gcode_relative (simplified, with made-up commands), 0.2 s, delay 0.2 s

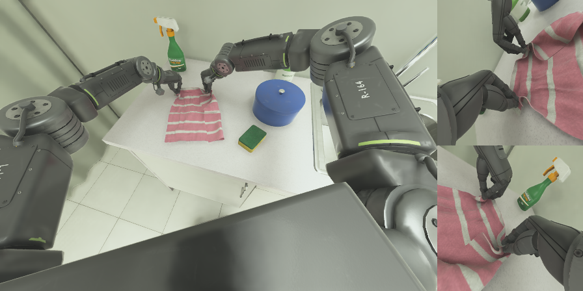R 671 -118 951, 3 2 -100, 91 41 4, 0, tips 11 34 106, 20 42 105, 5 44 106, -9 36 47, -18 35 43. L 703 13 947, 22 -3 -97, -47 87 -13, 0, tips 12 -32 106, 20 -36 103, 5 -42 106, -8 -36 47, -18 -35 42. Camera 121 -18 1390, 50 -14 -86, -26 -97 0

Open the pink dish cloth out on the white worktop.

T1 G91 G1 X0.6 Y-0.4 Z-1.7 A0.0 B0.0 C0.0 S32.8
T1 M100 (thumb) 0.5 -5.6 -0.6
T1 M100 (index) -0.3 4.9 -1.8
T1 M100 (middle) -0.3 2.7 0.3
T1 M100 (ring) -1.0 1.7 -0.1
T1 M100 (little) 0.0 -0.4 2.7
